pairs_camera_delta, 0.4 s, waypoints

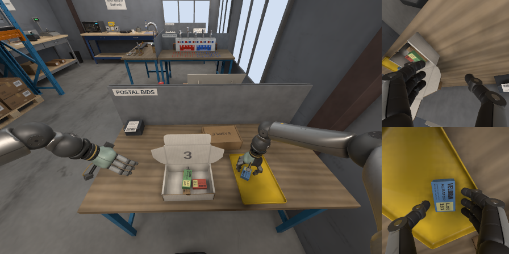R 324 247 780, 0 75 66, -86 -33 38, 62, tips 0 -41 145, 23 40 147, 0 40 146, -23 40 147. L -292 162 609, 41 45 79, -77 -29 57, 79, tips 0 49 145, 23 -48 146, 0 -48 146, -23 -48 147. Base. Camera 743, 0 -75 -66

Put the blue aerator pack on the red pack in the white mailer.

R: position x=+1 y=+8 z=+7 grip=-15 thumb thumb_x=+0 thumb_y=+8 thumb_z=+0 index index_x=+0 index_y=-5 index_z=+0 middle middle_x=+0 middle_y=-5 middle_z=+0 ring ring_x=+0 ring_y=-5 ring_z=+0 | L: position x=+0 y=+0 z=+0 rotation rx=+0.0 ry=+0.0 rz=-0.1 grip=+1 thumb thumb_x=+0 thumb_y=+0 thumb_z=+0 index index_x=+0 index_y=+0 index_z=+0 middle middle_x=+0 middle_y=+0 middle_z=+0 ring ring_x=+0 ring_y=+0 ring_z=+0 | base forward=+0 left=+0 turn_left=+0.0
